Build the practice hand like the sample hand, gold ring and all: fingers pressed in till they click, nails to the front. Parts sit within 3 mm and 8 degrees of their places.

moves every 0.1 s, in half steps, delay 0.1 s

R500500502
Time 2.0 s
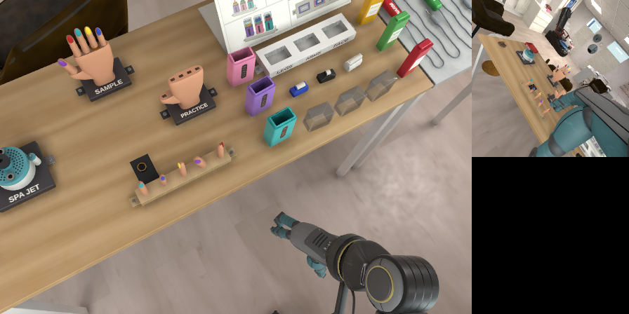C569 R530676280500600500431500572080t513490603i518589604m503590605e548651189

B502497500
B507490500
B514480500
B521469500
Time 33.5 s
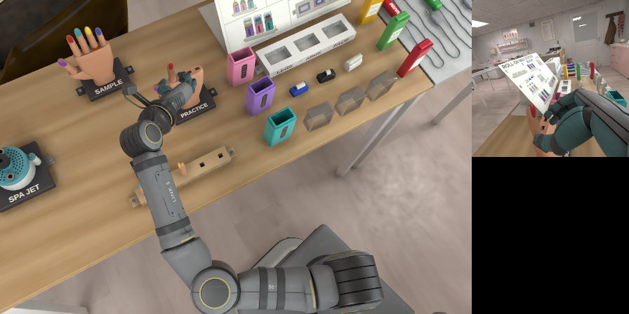C569 R470717380468557575592500539027t513520604i517560605m503559605e496715267

R495522433498454500500e526486396
R495524437498452500500e529472410
R492524443498450500500e532458420
R492524445500450500500e538436429
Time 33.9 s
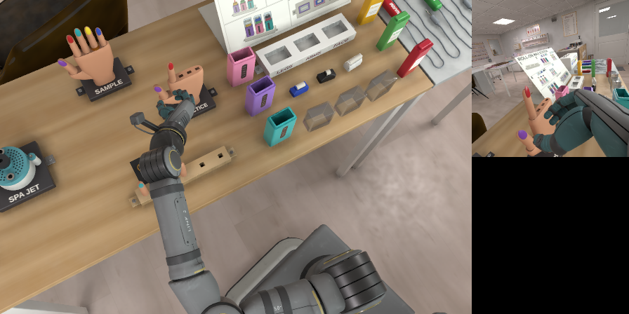C569 R468720369451558565580501560027t513520604i517559605m503559605e500713251

R492522449500450500500e543414441
R492522451500450500500e549388460
R492524453500450500500e558366482
R494526453498452500500e555380494
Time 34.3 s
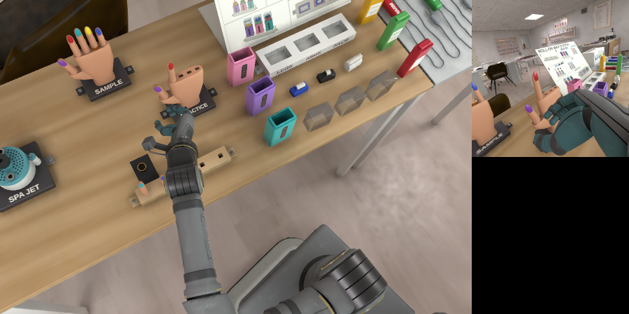C569 R466724360434557549560501580027t513520604i517559605m503559605e506701241

R493528455498454500500e533438492
R491526455498452498500e507504485
R487524457500450500500e489544481
R483520455502448500500
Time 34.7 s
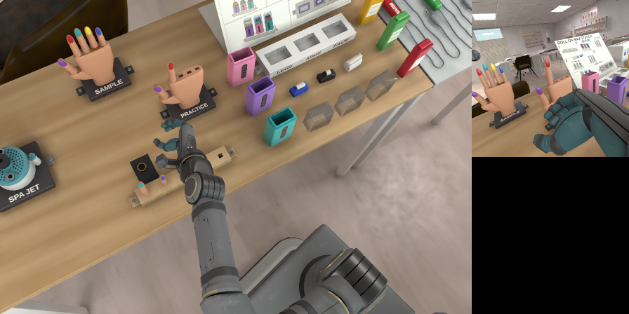C569 R464729352424558529538503593027t513520604i517559605m503559605e512688239

R483520455502448502500
R483522455502448502500
R482526452500448502500
R480530450500448502500
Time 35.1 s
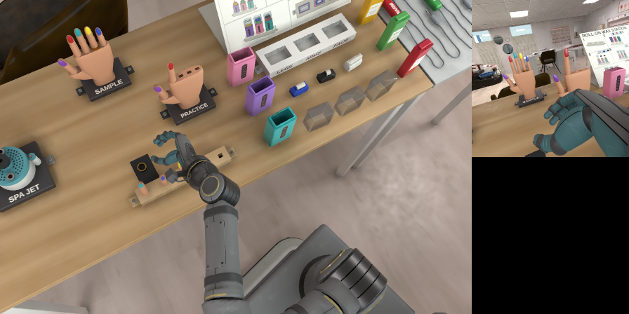C569 R461732343418557507511502599026t513520604i517559605m503559605e510696237

R478532446500450500500
R478536446500452500500
R476540446500454500500
R475542456500464502500
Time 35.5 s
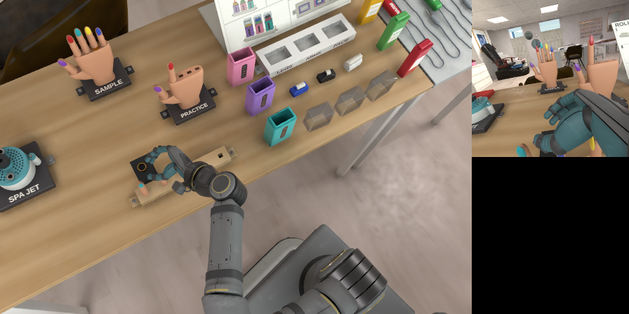C569 R458737334419557485483502599026t513520604i517559605m503559605e508700238

R476542470500476502500
R479536482
R485530491498494500500e494522504
R490520495e496518502
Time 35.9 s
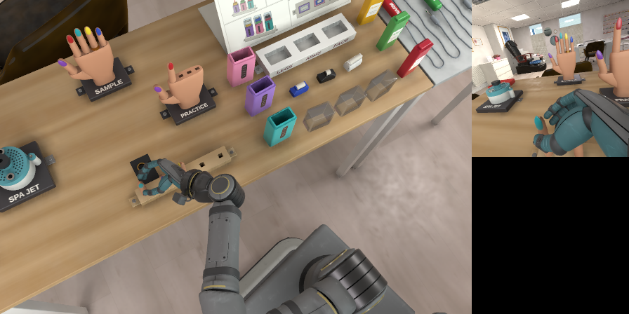C569 R454744327422556472467501594026t513520604i517559605m503559605e506702240

Re498510500
R498504502500500500500
R500502502
hold
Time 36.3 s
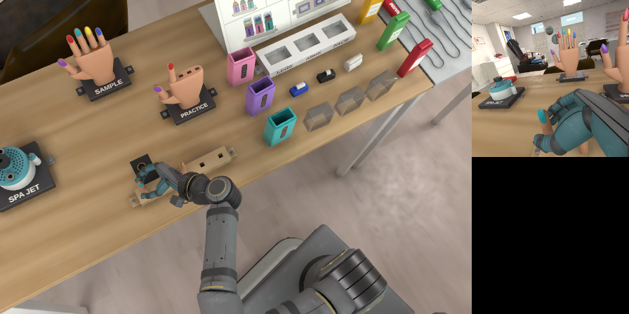C569 R453746327423556471466502594026t513520604i517559605m503559605e506704240

hold
R504506504
R504510506
R504510506
hold
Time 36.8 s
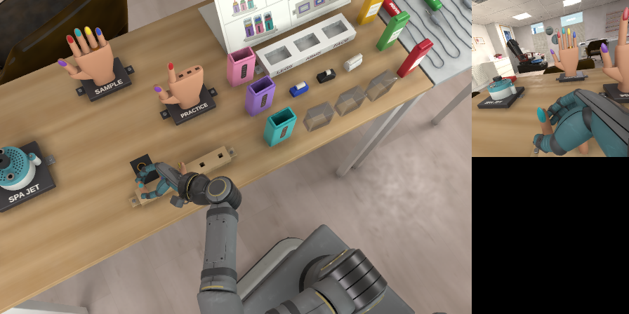C569 R453747327423556471466502594026t513520604i517559605m503559605e506705240

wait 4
R502498502
R502498504
hold
hold
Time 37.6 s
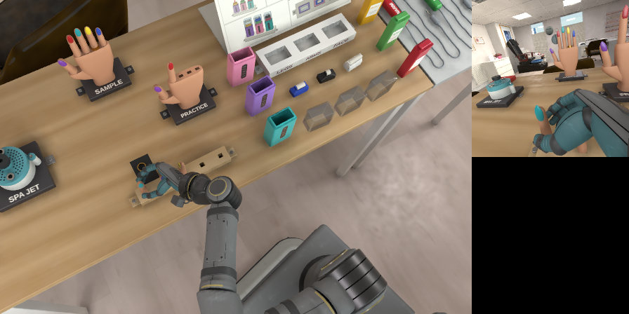C569 R453748327423556471466502594026t513520604i517559605m503559605e505705241

hold
Rt499502500i500498500m500497500
Rt499504500i500495500m500494500
hold
Rt500503500i500495500m500494499
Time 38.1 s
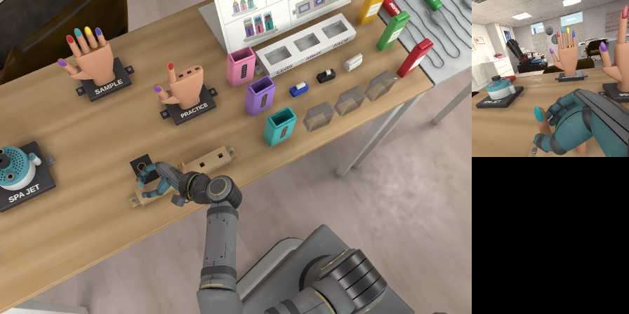C569 R453748328423556471466502594023t513521604i517557605m503556606e505705241

Rt500503500i500495500m500494499
Rt500503500i500495500m500495500
Rt500503500i500495500m500496500
Rt500499500i500495500m501501500
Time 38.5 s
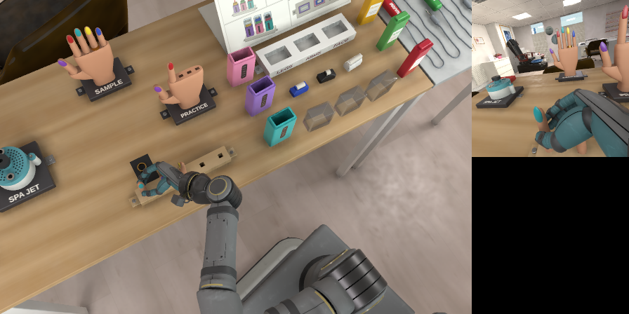C569 R453748328423556471466502594013t513524604i517551605m503550605e505705241

Rt500503499i500498499m501499499
hold
Rt501506499i500499499m500498500
R500492502
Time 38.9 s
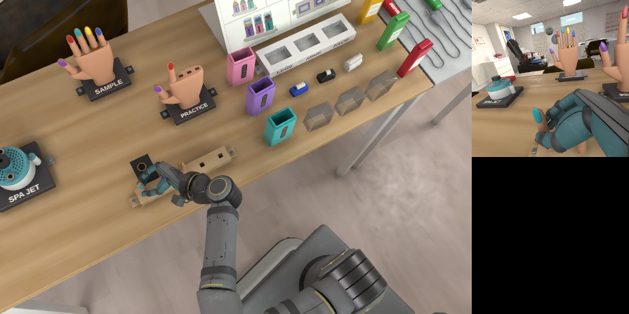C569 R453748328423556471466502594012t513524604i518549605m504549605e505705241

R500482502t500504500
R500468502
R504458504
R511450515
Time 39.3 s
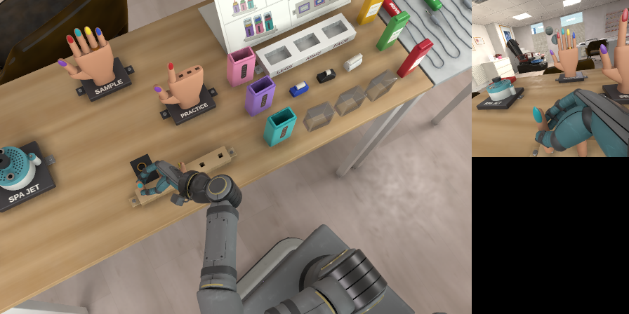C569 R453746328423556471466502594012t513525605i518550605m504549606e505704241

R522442530
R534434553500500498500e487474541
R544426574e479472563
R553420588e476470580
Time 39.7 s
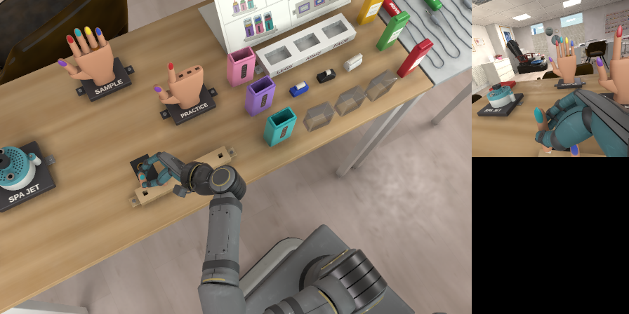C569 R455737331423557471466502594012t513525605i518550605m504549606e505699243

R557420599500500498500e479466595
R558422605e484464605
R558424609502500498500e491466612
R558428613e497470616
